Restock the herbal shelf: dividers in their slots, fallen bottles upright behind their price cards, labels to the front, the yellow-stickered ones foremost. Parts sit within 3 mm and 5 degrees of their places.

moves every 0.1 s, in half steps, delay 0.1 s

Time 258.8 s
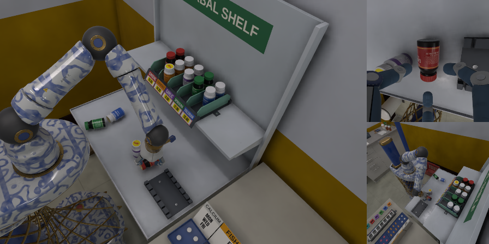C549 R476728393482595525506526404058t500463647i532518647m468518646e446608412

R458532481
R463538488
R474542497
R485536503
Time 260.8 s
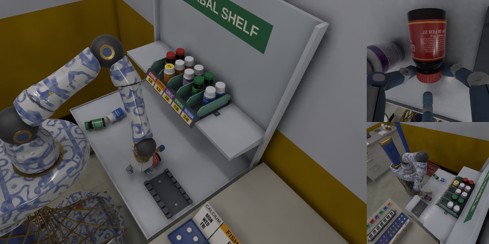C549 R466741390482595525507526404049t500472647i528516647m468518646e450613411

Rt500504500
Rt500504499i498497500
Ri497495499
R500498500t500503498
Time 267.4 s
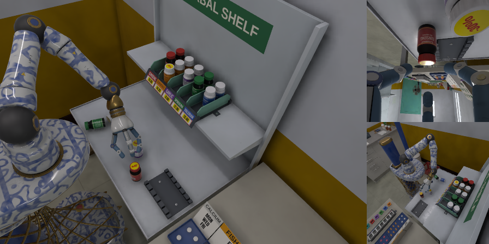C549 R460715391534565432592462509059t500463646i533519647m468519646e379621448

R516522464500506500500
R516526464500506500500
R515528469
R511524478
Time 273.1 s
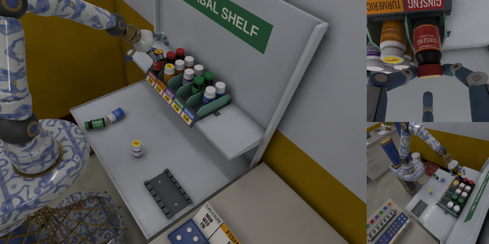C549 R485659481557568546480457588048t500474647i529516647m468519646e399574402

R506536505
R500526500
R500518500
hold
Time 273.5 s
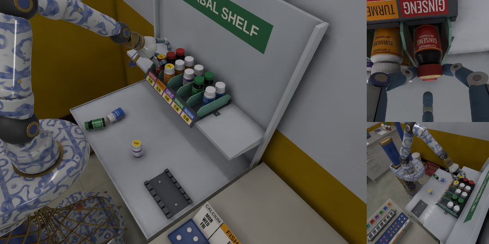C549 R487666483557567547480456588048t500474647i529516647m468519646e402577408

hold
hold
hold
Rt500499500i498499500
Rt500499500i499500500
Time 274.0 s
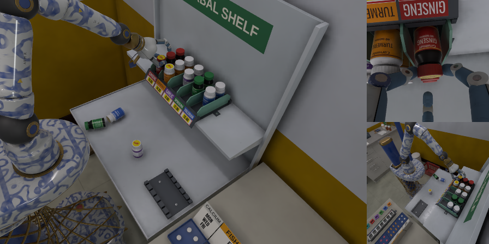C549 R487666483557567547480456588048t500474647i529516647m468519646e402577409

Ri501500500m499501500
Rt500499500i502500500m498501500
Rt500498500i502500500m497502500
Rt500497500i502501500m497502500
Rt500497500i503501500m498501500
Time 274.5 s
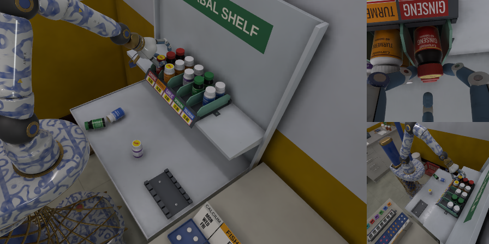C549 R487666483557567547480456588053t500472647i531518648m466520646e402577409

Rt500497500i502501499m500499500
Rt500495500i499500499m502499500
Rm503498500
Rm504498500
Ri499499500m504498500
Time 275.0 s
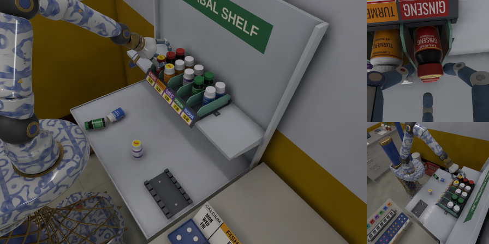C549 R487666483557567547480456588057t500466647i532518647m466520646e402577409

hold
hold
hold
R497490497t500498500i501501500m498501500
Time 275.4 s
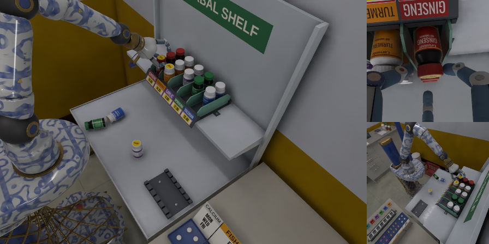C549 R487666483557567547480456588054t500465647i531518647m470518646e402577409

R494480492500502500500
R486482483499510502500
R476492475499522502500
R468508463496538502500
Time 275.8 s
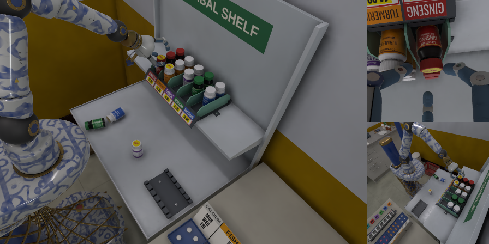C549 R485663480559568543485456589058t500463647i532518647m468519646e398576407

R464520452496552502500
R465528445496562502500
R466536441496568505500
R471544440496570505500
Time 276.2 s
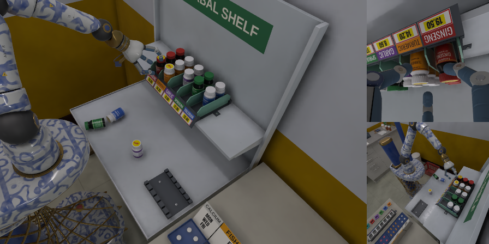C549 R477668468569570516522458588058t500463647i532518647m468519646e377583419

R477550443496570507500
R482556444498572509500
R486558442498572509500
R488560441500570510500
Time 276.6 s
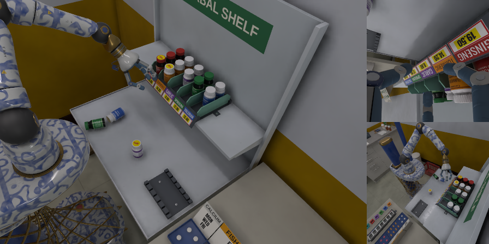C549 R472679454564574479566461564058t500463647i532519647m468519646e367597432

R492560444502568510500
R493560445504568511500
R493560445505568509500
R493560445508568509500
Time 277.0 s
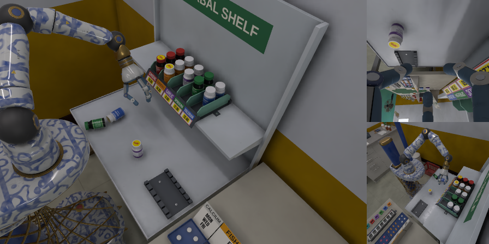C549 R469693441540578452592466520058t500463647i532519647m468519646e374609442

R493560442508570509500
R494560444509568508500
R495560447509566505500
R494554451509560502500
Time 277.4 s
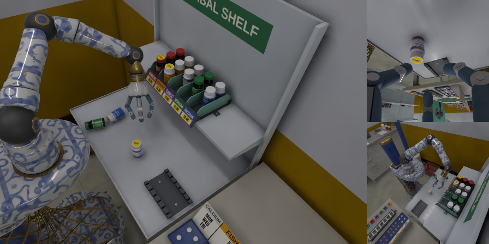C549 R466706428508583445590471468058t500463647i532519647m468519646e389617447

R496546458509552502500
R496532471507538501500
R497518482504522501500
R498508490502510501500e509508502
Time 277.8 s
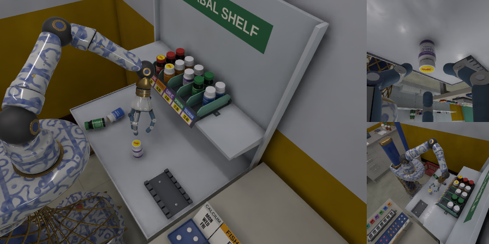C549 R465716421488586450574474438058t500463647i532519647m468519646e401621448

hold
hold
hold
R499502492
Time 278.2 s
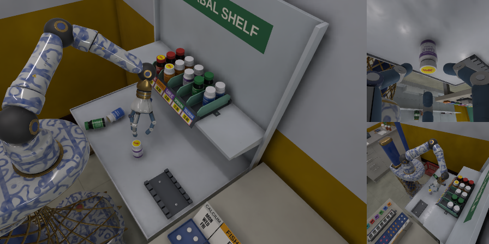C549 R464716420487586451572474436058t500463647i532519647m468519646e402622448

R497508482501500498500
R496516471
R490522461
R490526461
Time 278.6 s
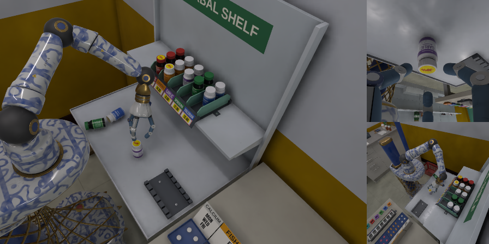C549 R463719415487586451572474436058t500463647i532519647m468519646e402622448

R492528465500502500500
R495524475
R496518486
R498508496
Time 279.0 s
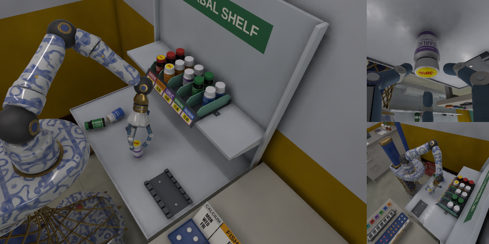C549 R462725408487586451571474435058t500463647i532519647m468519646e404623448

hold
R500500500
R500500500
Rt500504500i497498500
hold
Rt500505500i497498500
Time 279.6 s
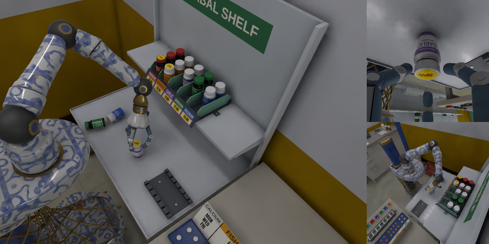C549 R461725408487586451571474435057t500464647i531518647m468519646e405624448

Rt500505500i497498500
Rt500505500i497498500
Rt500505500i497498500
Rt500506499i497498500
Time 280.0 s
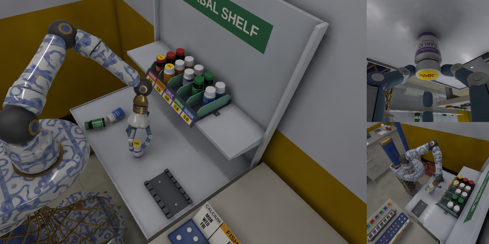C549 R461725408487586451571474435050t500470647i528516647m468519646e405624448

Rt500507498i497498499
Rt500507498i496497499
Rt500507497i496495498
Ri497494499
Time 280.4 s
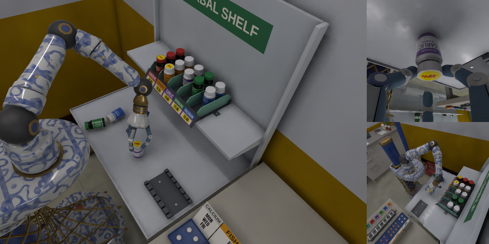C549 R461725408487586451571474435048t500474647i527517647m468519646e405624448

Rt500504498
hold
R500498500
R501486498
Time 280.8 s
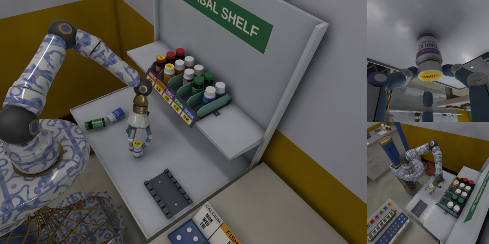C549 R461725408487586451571474435048t500475646i528517648m468519646e405624448

R501470498502498501500
R505452504500486500500
R511438512500474500500e462464492
R518428522500456497500
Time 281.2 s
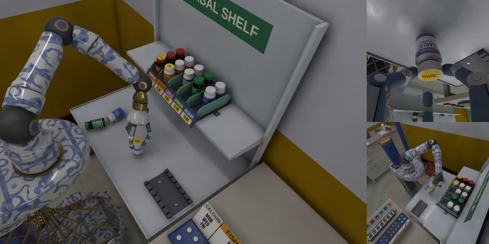C549 R462719408489587451574475438048t500475646i529517648m468519646e402619447

R526422529500440497500
R529420531498434499500
R530422533500432497500
R531424535500430497500
